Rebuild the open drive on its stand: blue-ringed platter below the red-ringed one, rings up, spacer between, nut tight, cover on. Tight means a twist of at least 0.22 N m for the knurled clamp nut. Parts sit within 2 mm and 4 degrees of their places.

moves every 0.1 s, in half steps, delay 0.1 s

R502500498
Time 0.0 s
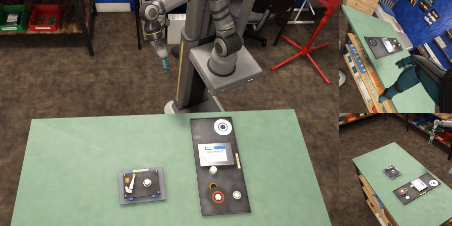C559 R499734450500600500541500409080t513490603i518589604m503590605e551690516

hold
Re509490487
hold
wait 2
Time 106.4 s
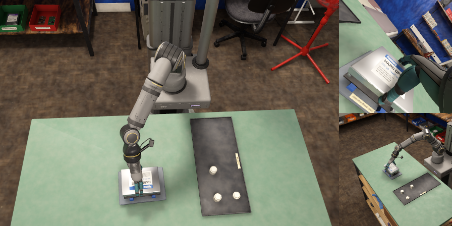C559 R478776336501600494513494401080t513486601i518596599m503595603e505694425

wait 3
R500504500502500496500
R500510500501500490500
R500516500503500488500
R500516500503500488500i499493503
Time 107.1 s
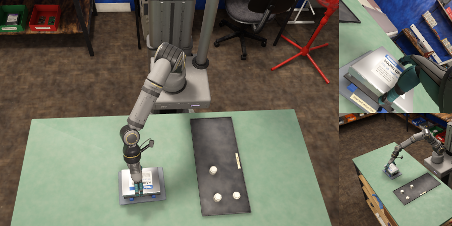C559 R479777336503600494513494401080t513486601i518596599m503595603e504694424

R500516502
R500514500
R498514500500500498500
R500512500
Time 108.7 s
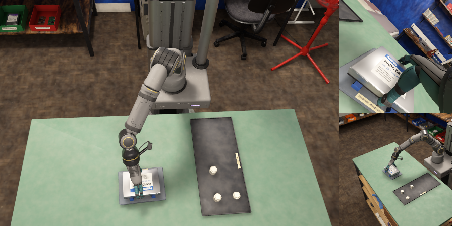C559 R479783336508600495513494401080t514482599i518600596m503599600e502697422

Ri500501500
Rm500501499
Rt499500499i500499501
hold
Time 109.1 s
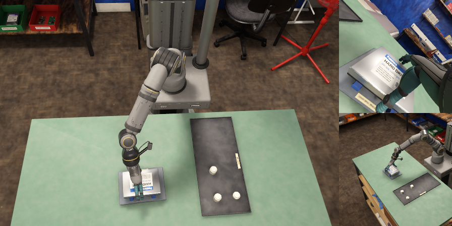C559 R479783336508600495513494401080t512474594i518604594m503605595e502697422

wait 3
R500480500t501500501
R500460500
R500444502
R501438508
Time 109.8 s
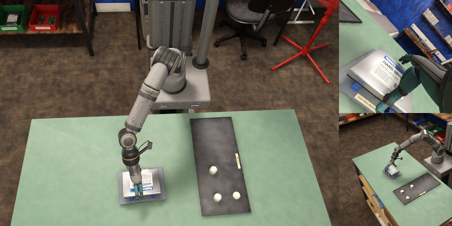C559 R479781336508600495513494401080t513474594i518604594m503605595e502696423

R504434518500500502500
R507432531502500504500
R514428551505500506500
R517422569505502508500
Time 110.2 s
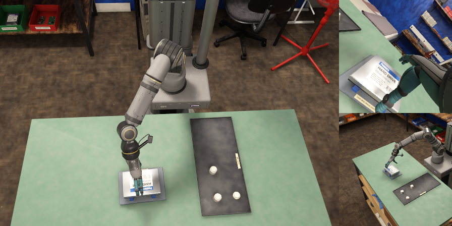C559 R480770339507600496513495401080t513474594i518604594m503605595e505691428

R521424578505500510500
R520430576505500510500
R517444563
R511458545504500504500
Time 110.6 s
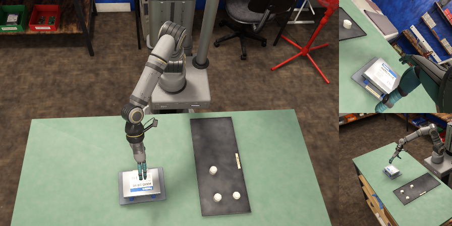C559 R483757351502600498513497401080t513474594i518604594m503605595e508684443

R507470529504500504500
R504480520
hold
hold
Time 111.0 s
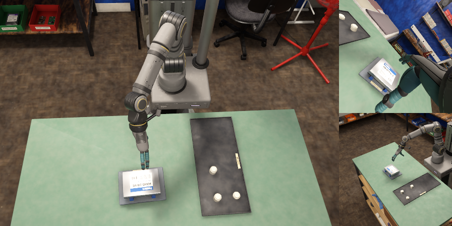C559 R484751357500600499512499401080t513474594i518604594m503605595e508682452

R500498500
hold
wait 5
R502502498
hold
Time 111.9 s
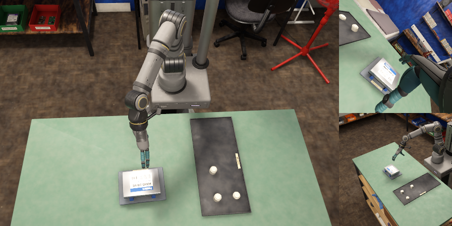C559 R484751358500600500512500401080t513474594i518604594m503605595e508681453

hold
R500500500
hold
hold
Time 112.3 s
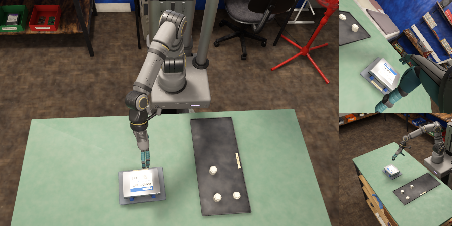C559 R485751358500600500512500401080t513474594i518604594m503605595e508681452

hold
hold
hold
hold
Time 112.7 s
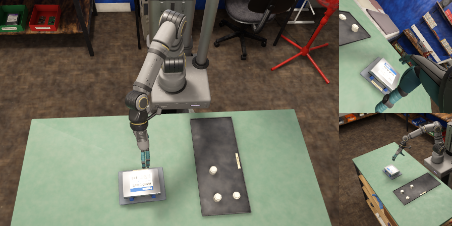C559 R485751358500600500512500401080t513474594i518604594m503605595e508681453

done
